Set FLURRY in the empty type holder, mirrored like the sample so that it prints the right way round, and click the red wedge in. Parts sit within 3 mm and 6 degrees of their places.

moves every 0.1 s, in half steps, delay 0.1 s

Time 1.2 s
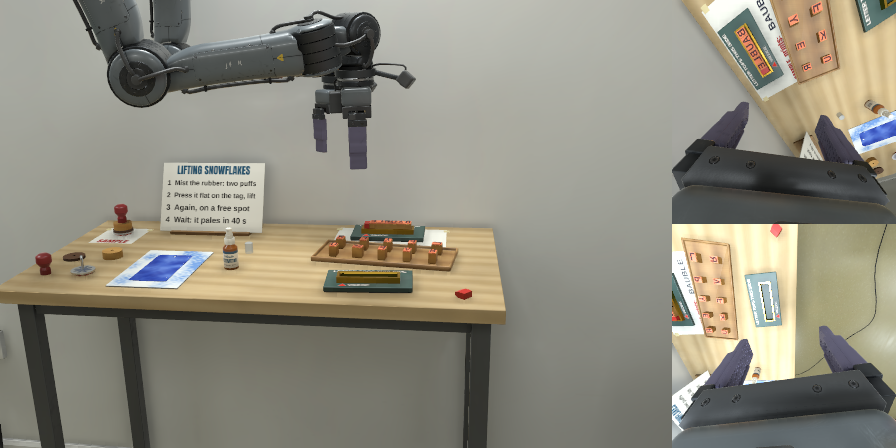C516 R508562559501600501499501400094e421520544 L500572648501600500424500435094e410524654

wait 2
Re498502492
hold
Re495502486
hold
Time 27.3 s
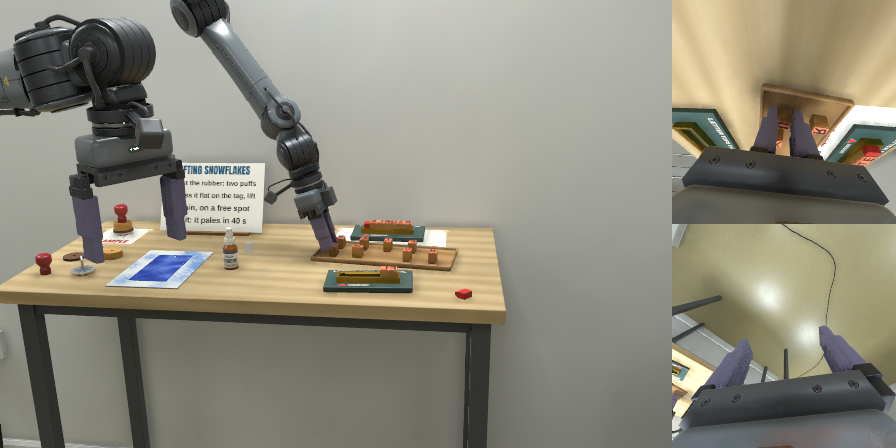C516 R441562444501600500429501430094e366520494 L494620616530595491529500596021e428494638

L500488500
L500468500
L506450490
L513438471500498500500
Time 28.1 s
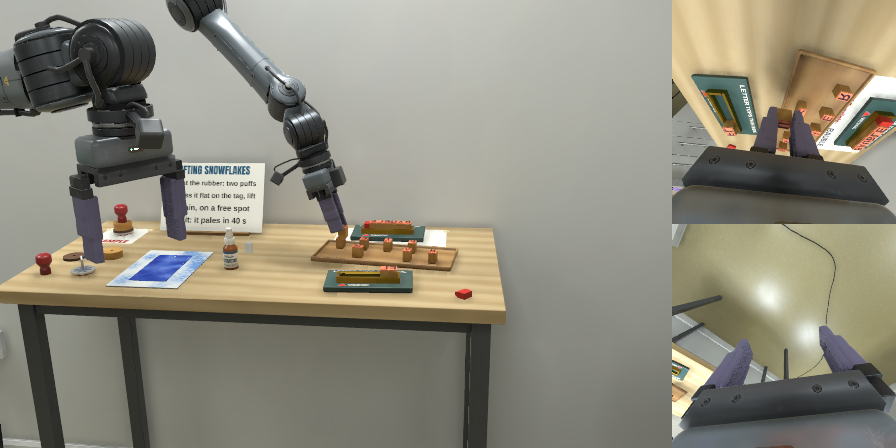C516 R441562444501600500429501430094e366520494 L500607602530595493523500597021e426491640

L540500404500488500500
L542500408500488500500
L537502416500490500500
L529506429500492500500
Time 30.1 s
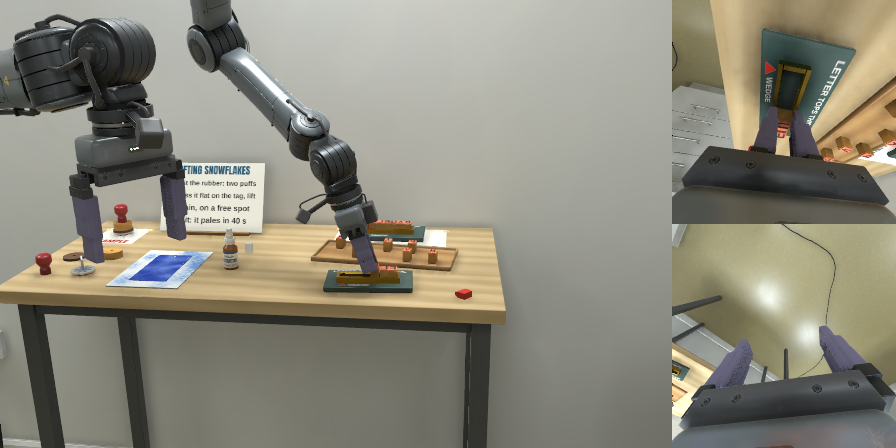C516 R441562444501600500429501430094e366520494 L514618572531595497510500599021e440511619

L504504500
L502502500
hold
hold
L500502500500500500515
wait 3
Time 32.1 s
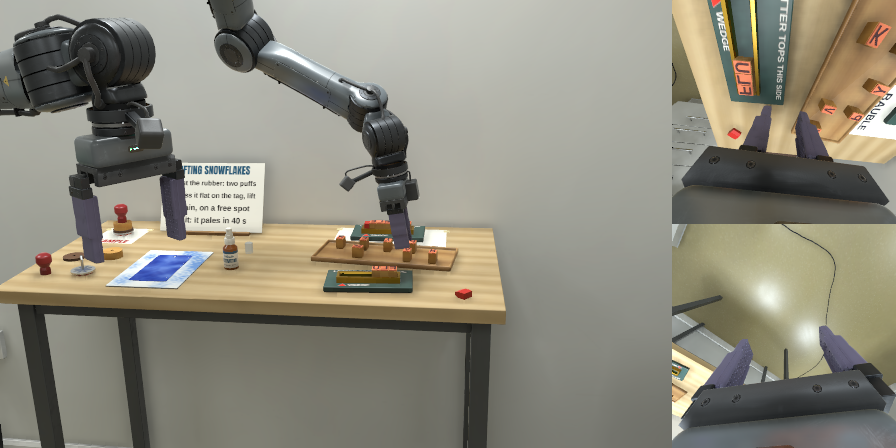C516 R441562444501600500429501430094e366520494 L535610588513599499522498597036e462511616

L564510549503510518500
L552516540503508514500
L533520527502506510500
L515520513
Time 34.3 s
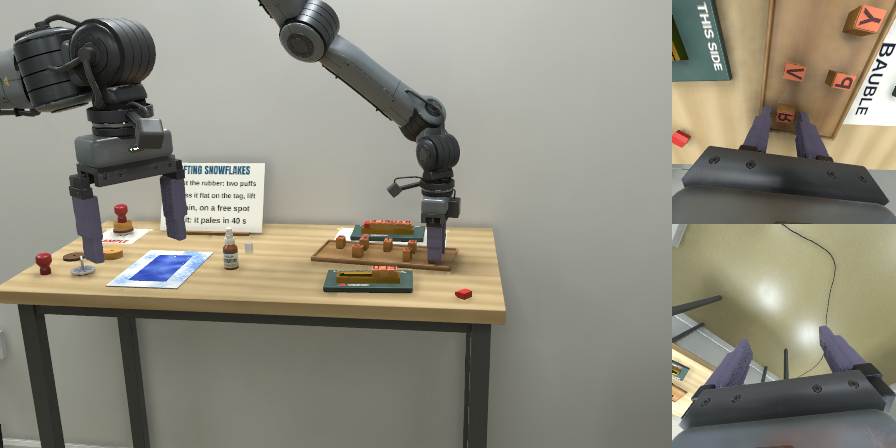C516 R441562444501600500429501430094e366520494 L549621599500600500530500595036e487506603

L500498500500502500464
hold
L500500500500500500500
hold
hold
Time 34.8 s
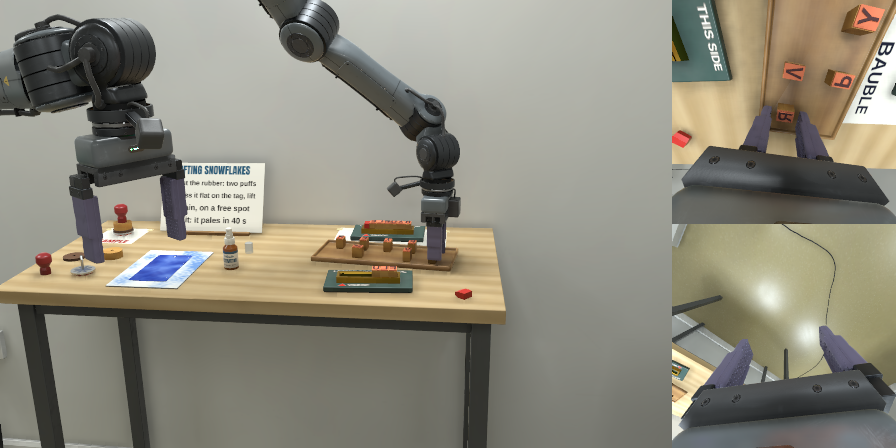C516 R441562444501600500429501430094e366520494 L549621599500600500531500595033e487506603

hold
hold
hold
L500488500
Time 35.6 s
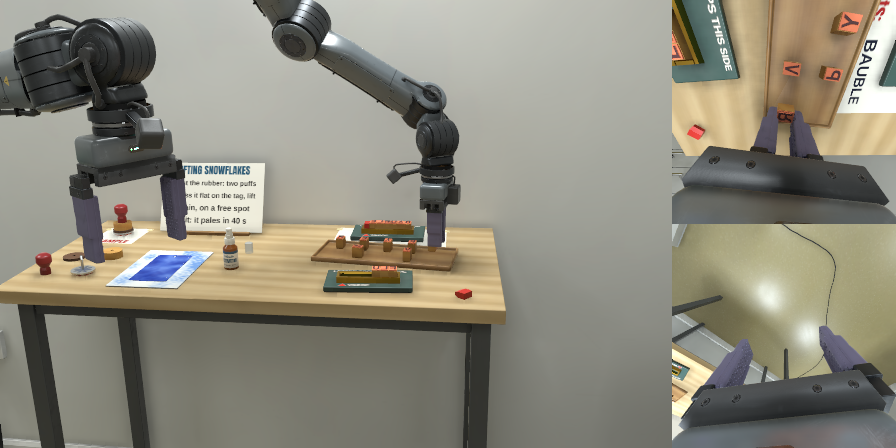C516 R441562444501600500429501430094e366520494 L548612598501600500538499592021e483506609

L461476476500580502500
L457494472498588502500
L455502472500590500500
L459500472500590500500
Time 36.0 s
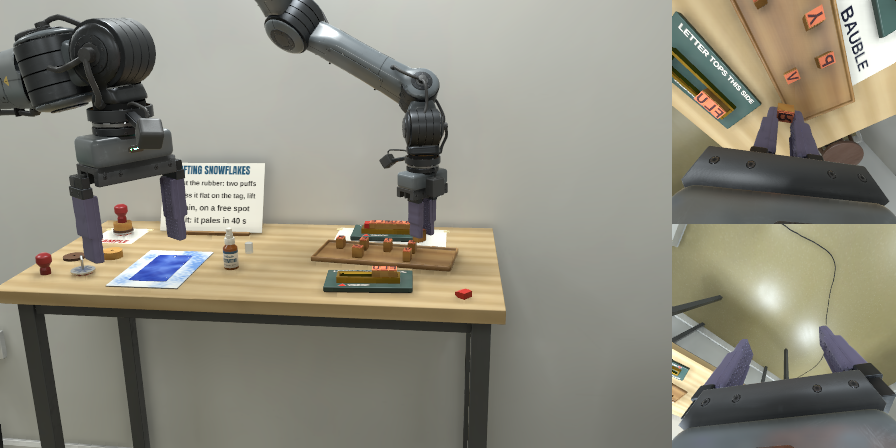C516 R441562444501600500429501430094e366520494 L538608592500600500589499545021e479501620

L457500472500588502500
L459500472498588500500
L459500472498590500500
L457498474500590500500
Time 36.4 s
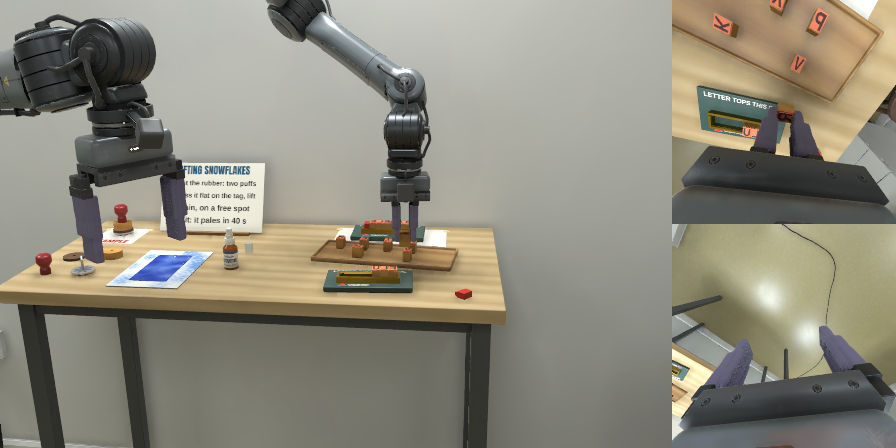C516 R441562444501600500429501430094e366520494 L529608585500600500598500478021e481496626

L459498472500590500500
L457500472500590500500e518480505
L459500472500588500500e518482503
L457500472500588502500e524482499
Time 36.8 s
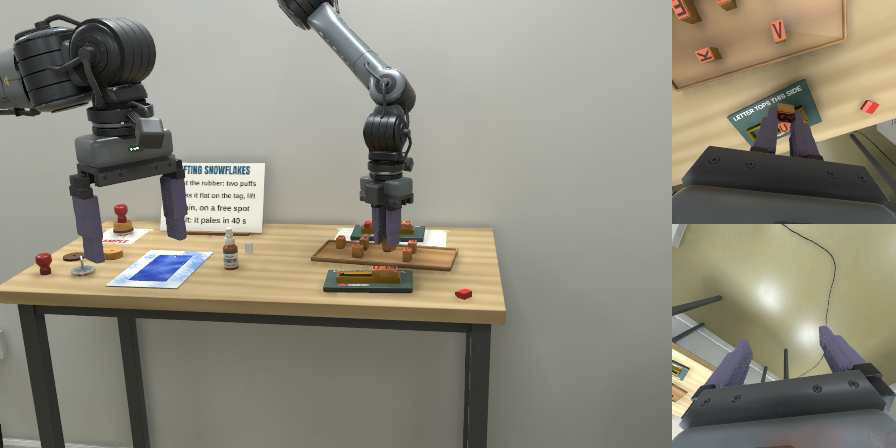C516 R441562444501600500429501430094e366520494 L521608580500600500567500426021e485491627

L459500472500588502500e526484495
L465504475500580500500e520488493
L467508481500568500500
L477512485498550500500
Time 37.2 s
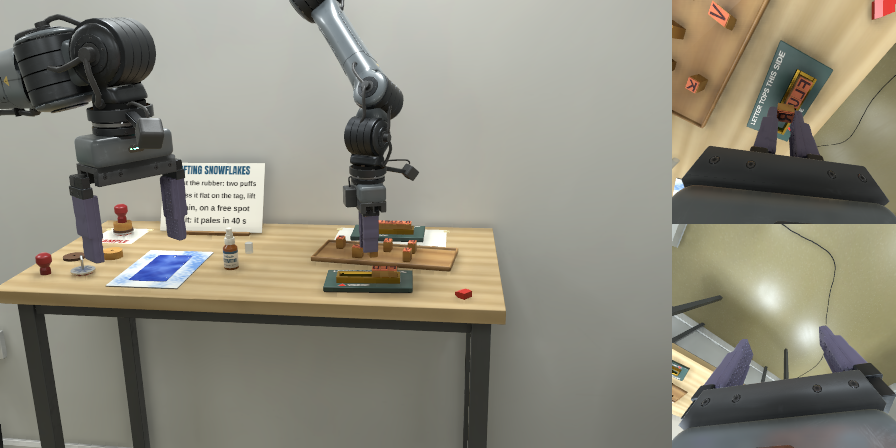C516 R441562444501600500429501430094e366520494 L512608574500600500510500400021e490488627

L488516490498528500500
L494514496500514500500
L498508498
hold
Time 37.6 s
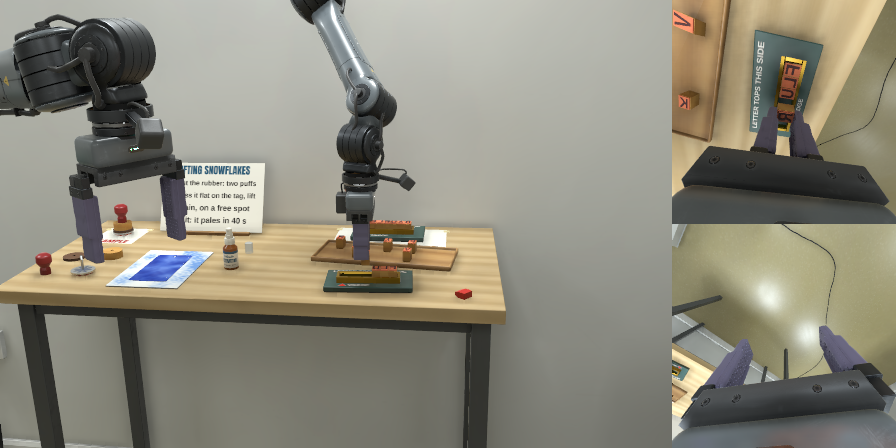C516 R441562444501600500429501430094e366520494 L509611572500600500489500401021e491489624

hold
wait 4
L500516500
L500532500
L500534498
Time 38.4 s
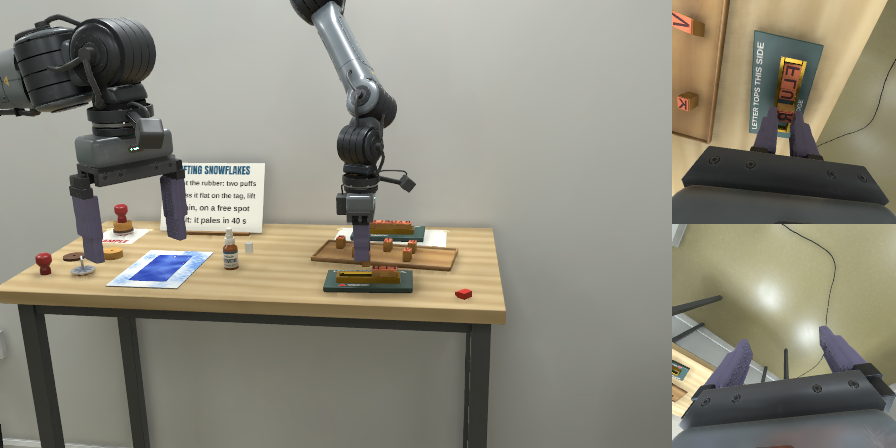C516 R441562444501600500429501430094e366520494 L509614572500600500490500401021e490492623

L502528500
L506518500
L506512500
hold
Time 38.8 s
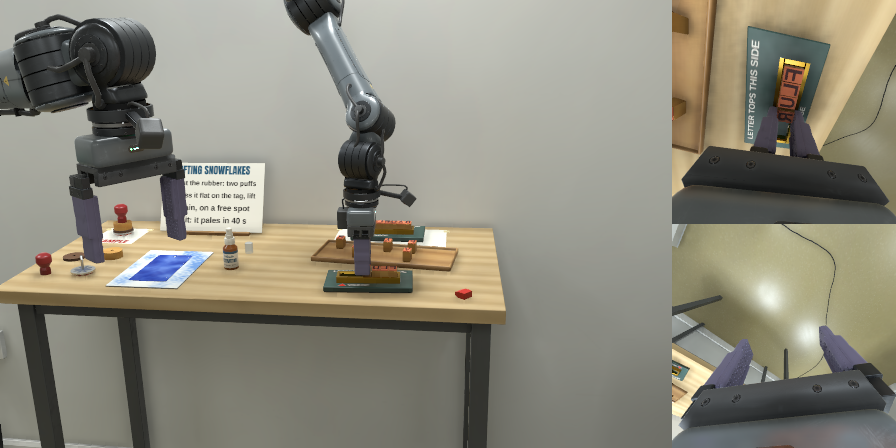C516 R441562444501600500429501430094e366520494 L510619572500600500490500401021e489495620

hold
hold
L500502500500500500515
hold
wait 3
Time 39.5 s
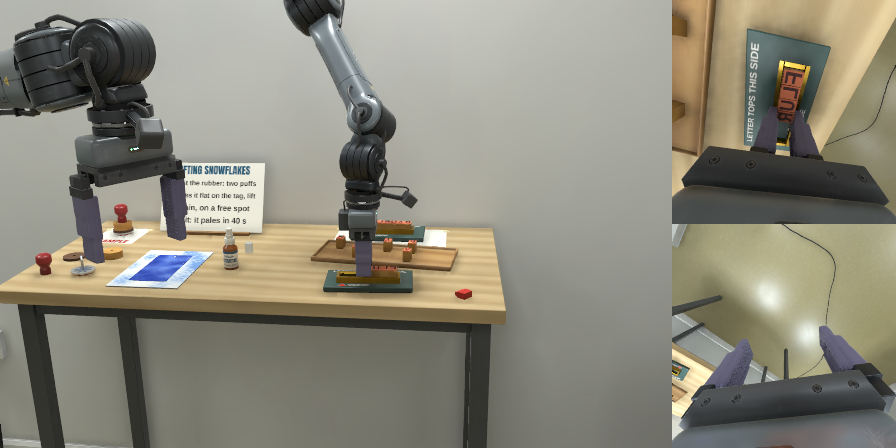C516 R441562444501600500429501430094e366520494 L510619572500600500490500401026e489495620

hold
L502488500
L502466500
L499454516500502498500
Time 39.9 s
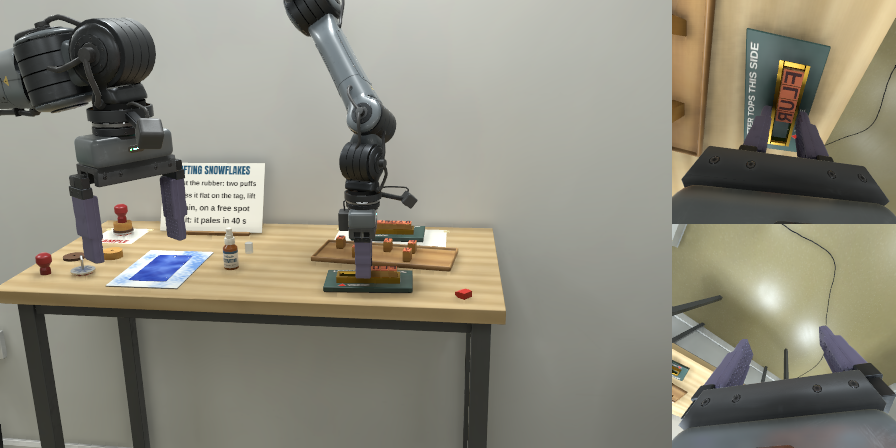C516 R441562444501600500429501430094e366520494 L510618572500600500490500401036e490493622

L492452544498504494500
L485464569498506490500
L479486585495508486500e496438552
L478500593495510484500e488448547
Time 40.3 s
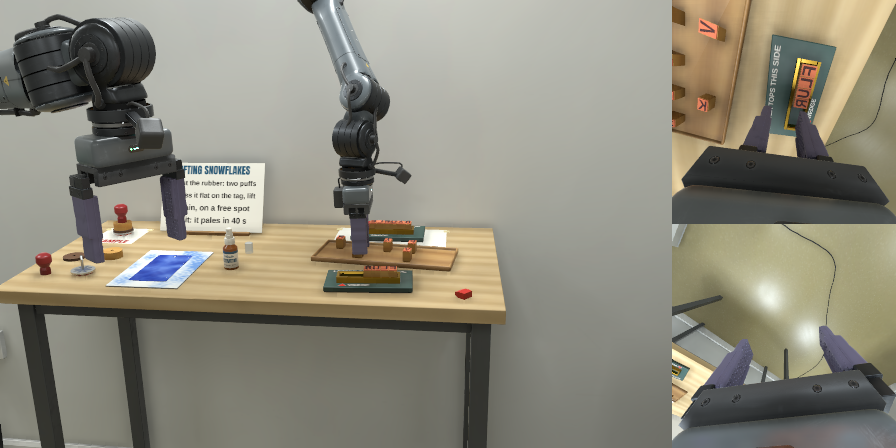C516 R441562444501600500429501430094e366520494 L509609581505600499487500401036e492482630

L478504599495510484500
L480504597495510484500
L480504597497510484500
L478504595497508484500
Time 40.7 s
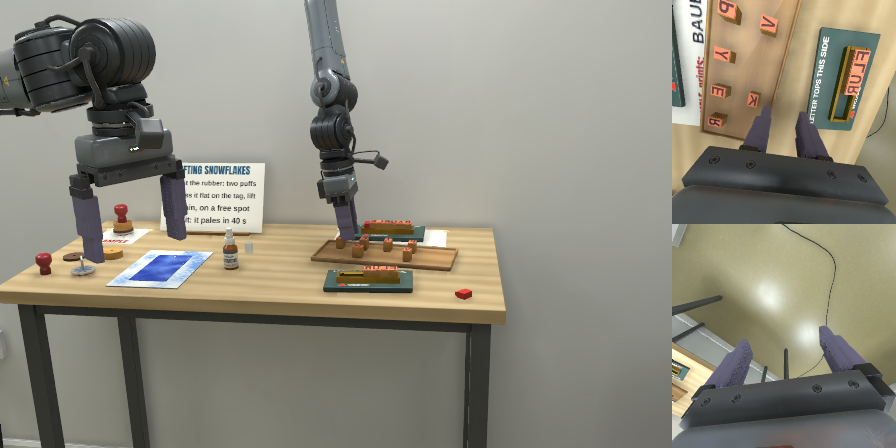C516 R441562444501600500429501430094e366520494 L503609605517598495478498402036e488470640

L480506595497508484500
L481508585497508484500
L487512567497508486500
L490518546
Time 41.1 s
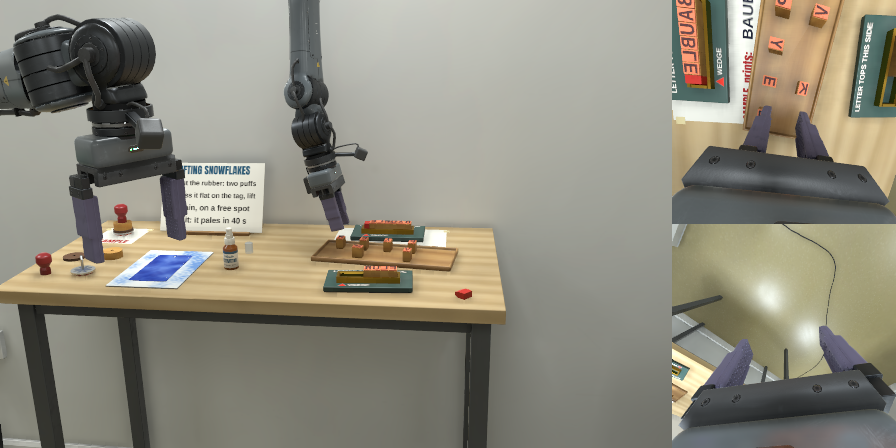C516 R441562444501600500429501430094e366520494 L499611622527596492473499404036e483469644

L495520524500502496500
L500516506
L498510500
hold
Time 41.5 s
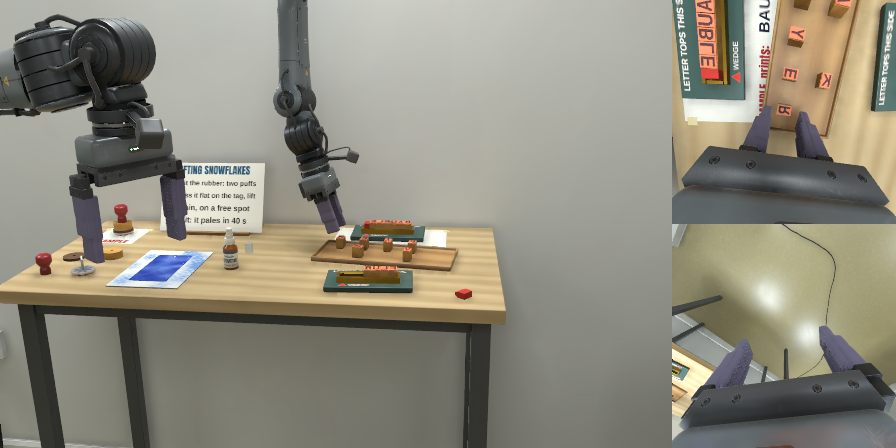C516 R441562444501600500429501430094e366520494 L498615629531595490470500405036e477473645

hold
hold
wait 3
L502514500
L502526498
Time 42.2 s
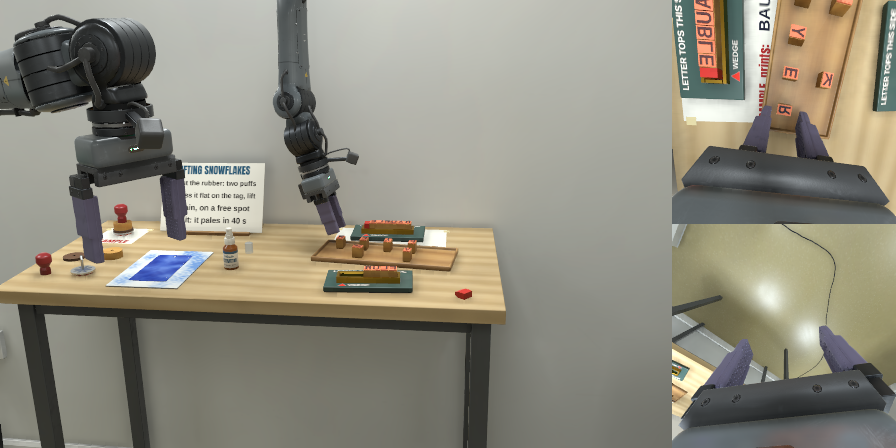C516 R441562444501600500429501430094e366520494 L498615629531595490470500405036e476475645

L500526498
L500518500
L502510500
hold
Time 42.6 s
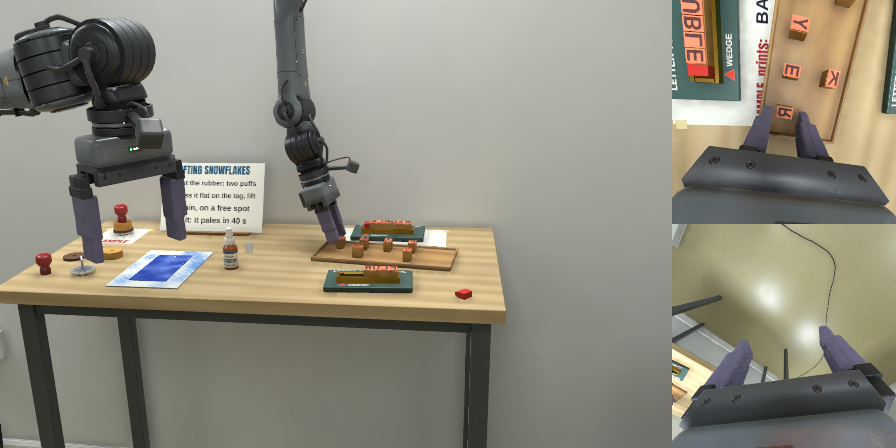C516 R441562444501600500429501430094e366520494 L498620629531595490470500405036e474479643

hold
hold
L498500502500500500464
hold
L500500500
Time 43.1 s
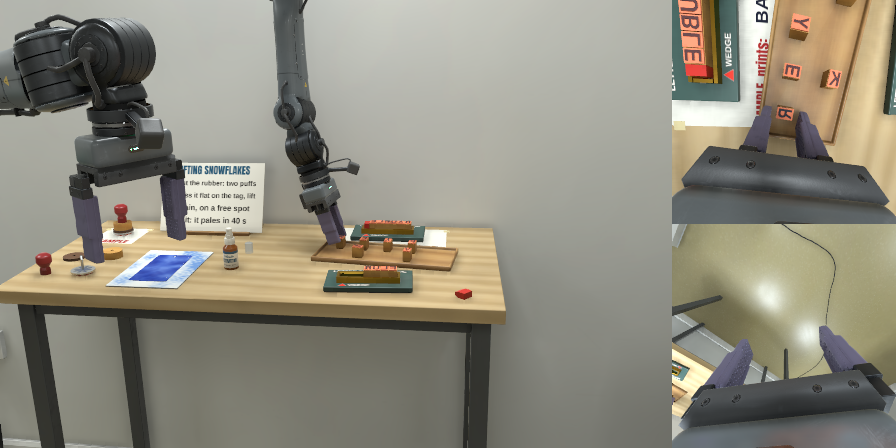C516 R441562444501600500429501430094e366520494 L498620629531595490470500405036e474479643

hold
hold
hold
L500488500
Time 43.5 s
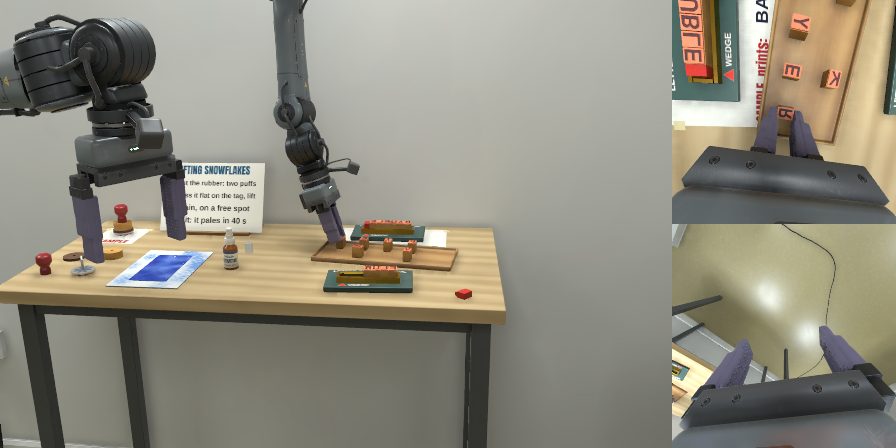C516 R441562444501600500429501430094e366520494 L498620629531595490470500405021e474479643

L500468500
L504450492
L507438472500498500500
L506448444500494500500e561456486
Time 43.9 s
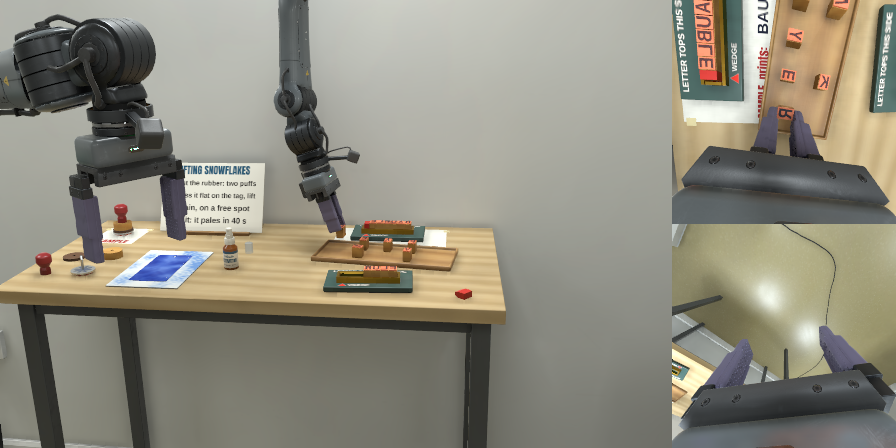C516 R441562444501600500429501430094e366520494 L498610626531595491471500404021e481469645

L509474420500492500500e555488472
L514494403500490500500
L512500399500490500500
L512500399500490500500
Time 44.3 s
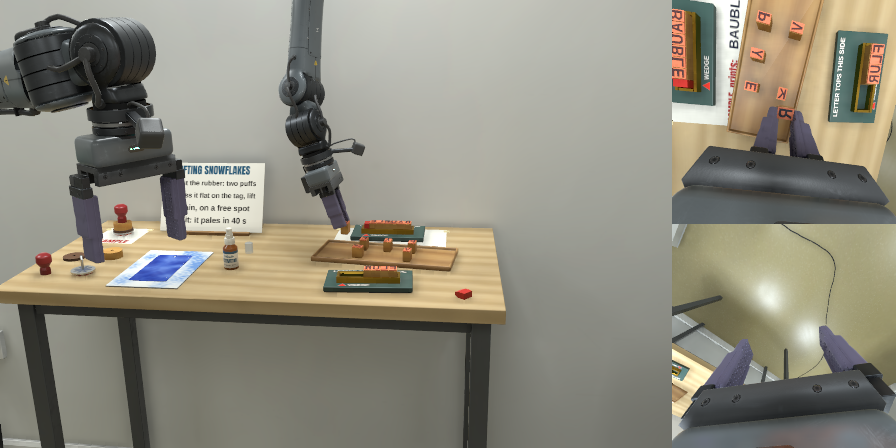C516 R441562444501600500429501430094e366520494 L501607606532595493478500403021e488470640

L514500399500490500500
L512500401498490502500
L512500405498490502500
L513502413500492500500
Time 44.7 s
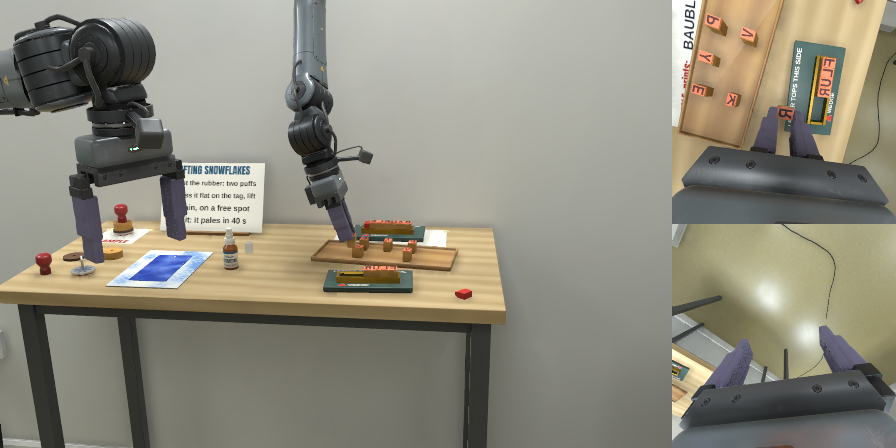C516 R441562444501600500429501430094e366520494 L504607587532595495485500401021e487476637

L509508428500492500500
L506514452500494500500
L503516474
L500514492
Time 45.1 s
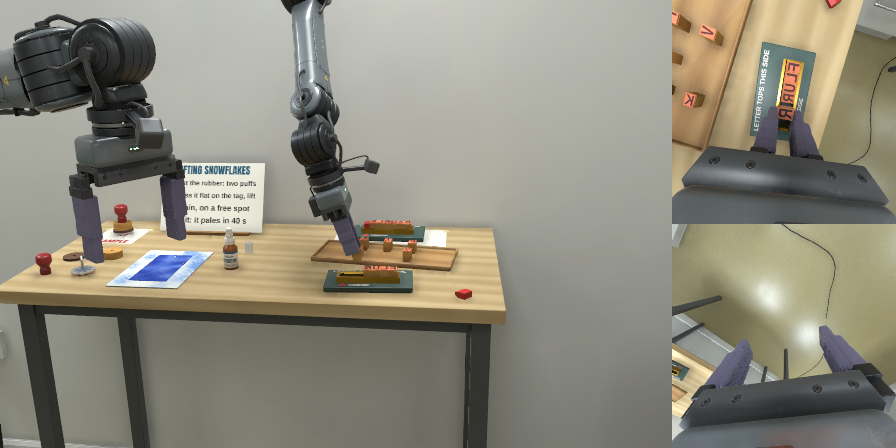C516 R441562444501600500429501430094e366520494 L506609573532595497490500401021e484487632

L500508498
L500504502
hold
hold
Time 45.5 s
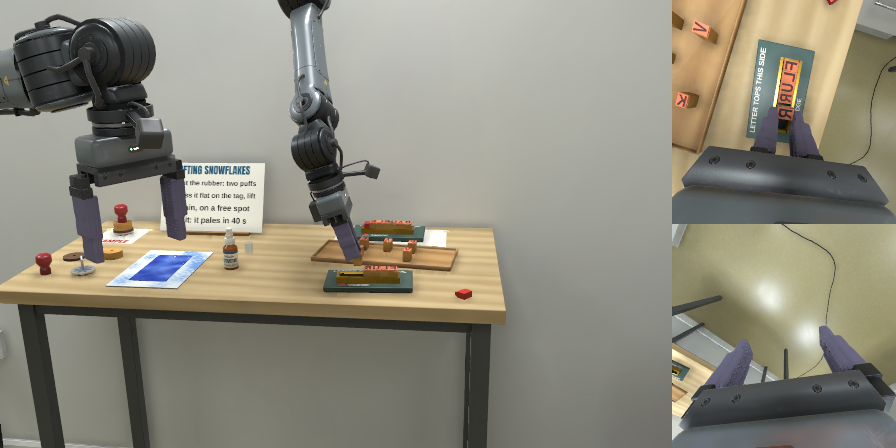C516 R441562444501600500429501430094e366520494 L506611573532595496489500401021e484488631

hold
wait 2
L502516500
L502530500
L500532496
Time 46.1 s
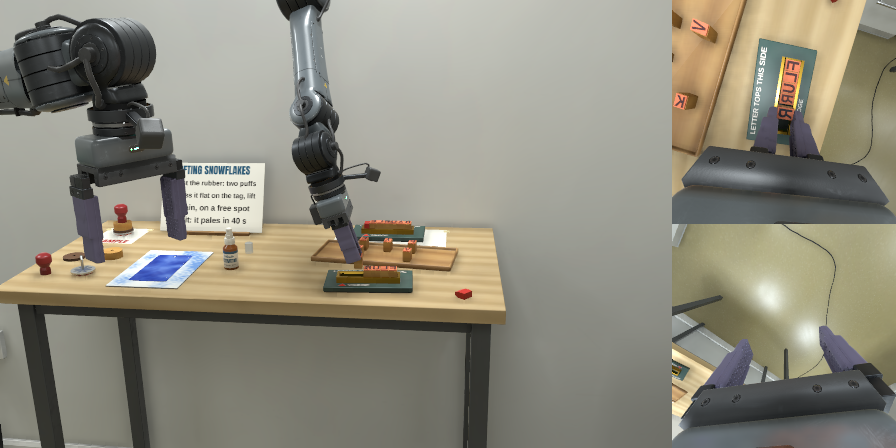C516 R441562444501600500429501430094e366520494 L506614573532595497489500401021e483490630

L500528498
L504520500
L506510500
L504504500
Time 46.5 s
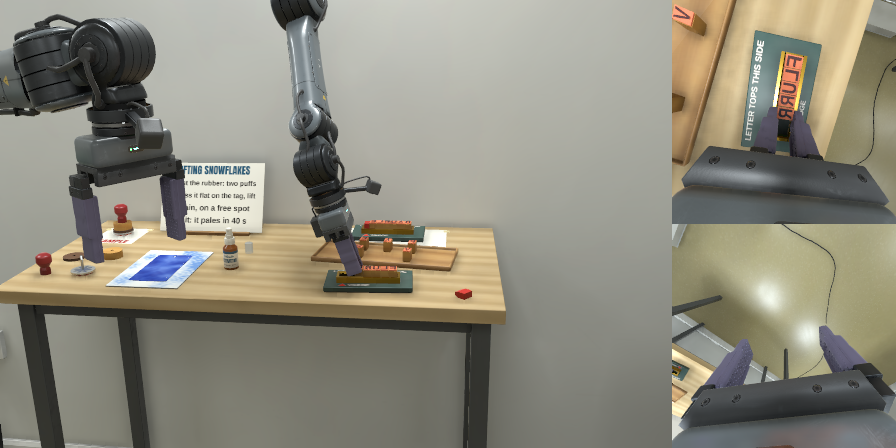C516 R441562444501600500429501430094e366520494 L506619572532595496489500401021e481494628

hold
hold
L502500500500500500515
hold
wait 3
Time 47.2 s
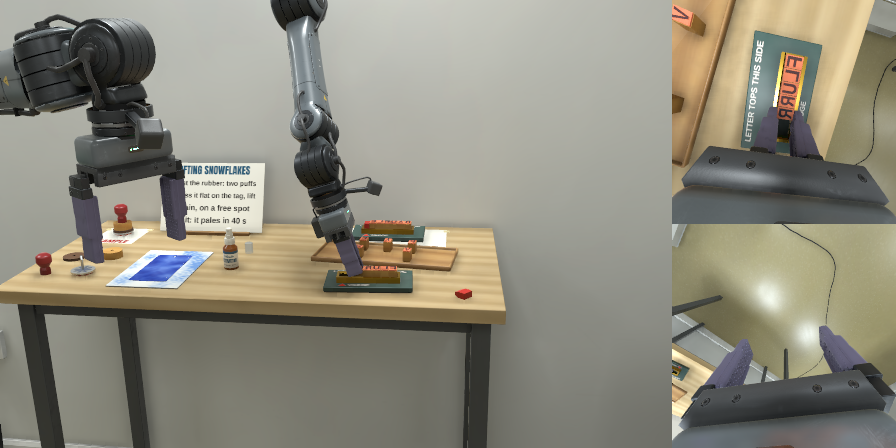C516 R441562444501600500429501430094e366520494 L507619572532595496489500401024e481494628

hold
L498488500
L498466500
L509454518502502502500
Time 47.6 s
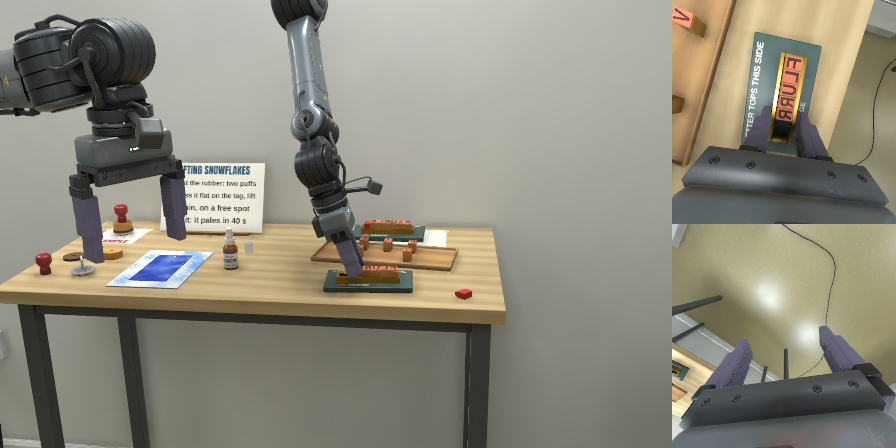C516 R441562444501600500429501430094e366520494 L507618572532595496489500401036e482493628

L522456547502504508500e529442529
L533470573503508514500e535436527
L538490589505510518500
L542504594505510520500
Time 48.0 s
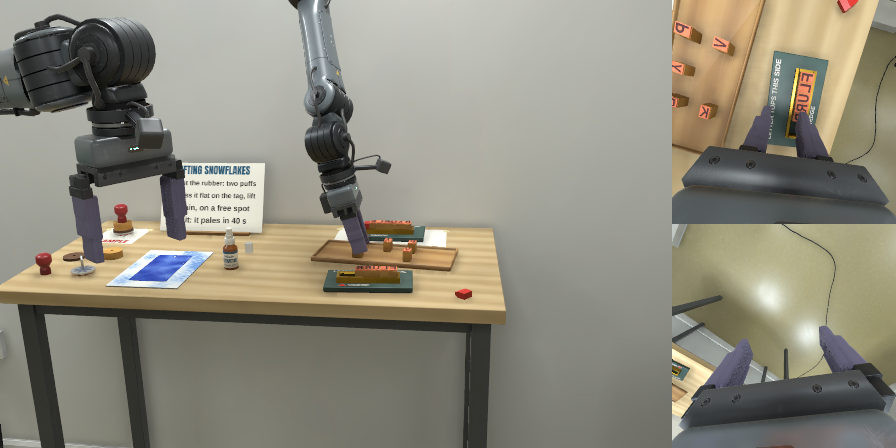C516 R441562444501600500429501430094e366520494 L512609584525597497485501401036e490478634

L542508596505510520500
L542508594505510520500
L540508594503512520500
L537510587503510516500
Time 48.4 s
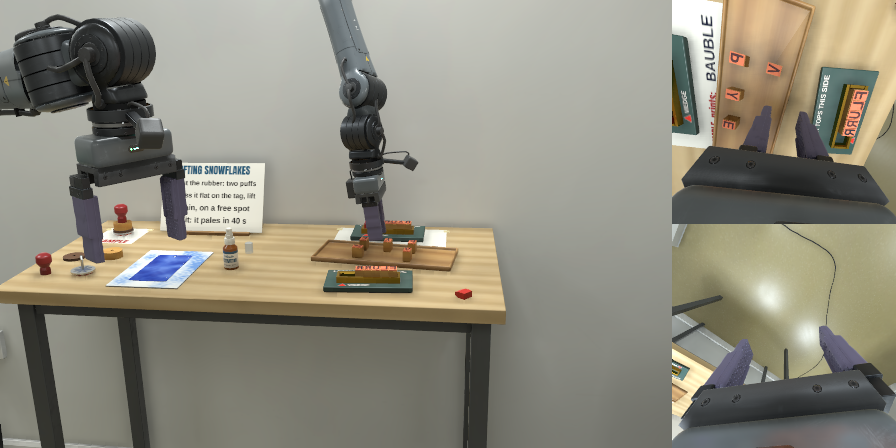C516 R441562444501600500429501430094e366520494 L521610605510600499477501403036e496472633

L533514571503508514500
L520520547502506510500
L511522526
L502518510
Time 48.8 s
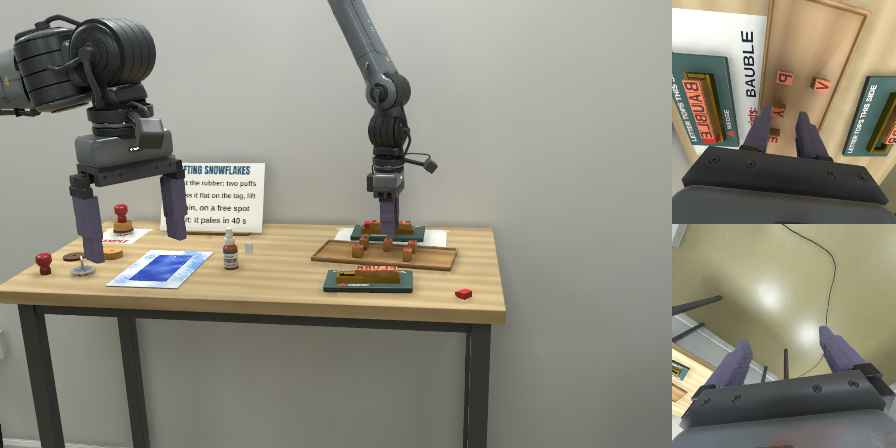C516 R441562444501600500429501430094e366520494 L527614619500600500471500404036e496477630

L500510500500500500500
hold
hold
hold
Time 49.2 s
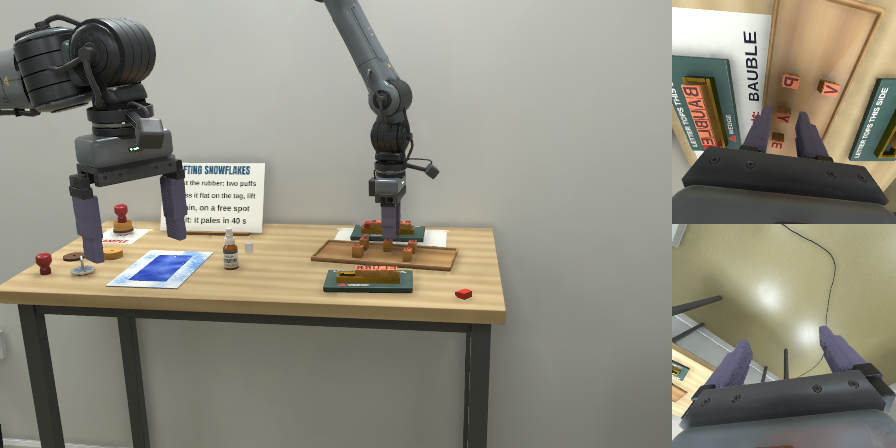C516 R441562444501600500429501430094e366520494 L527616620500600500471500404036e495478630

hold
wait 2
L500514500
L500526500
L500526498
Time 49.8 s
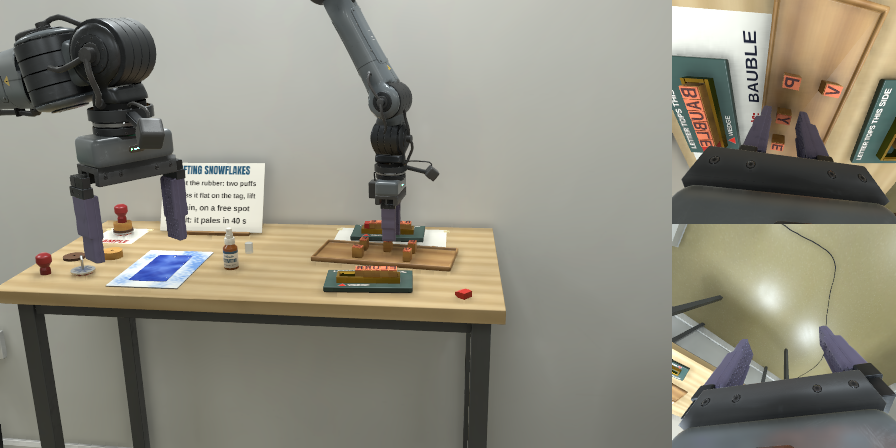C516 R441562444501600500429501430094e366520494 L527619620500600500471500404036e494481628

L502518500
L500510502
L498504500
hold
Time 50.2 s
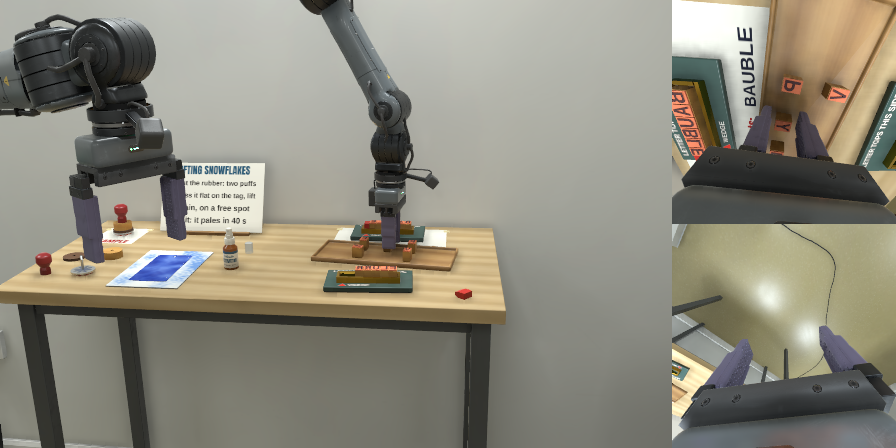C516 R441562444501600500429501430094e366520494 L527621620500600500471500404036e493484627

hold
hold
L500500500500502500464
hold
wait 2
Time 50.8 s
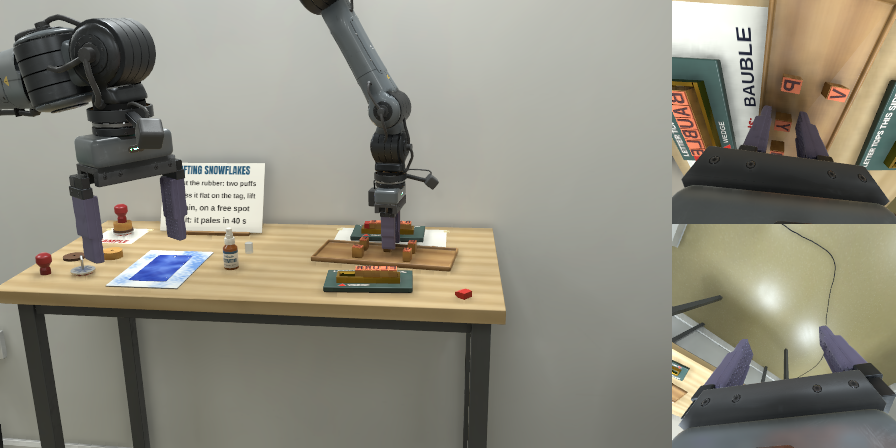C516 R441562444501600500429501430094e366520494 L527621620500600500471500404036e493484627

hold
hold
L500496500
L500478502
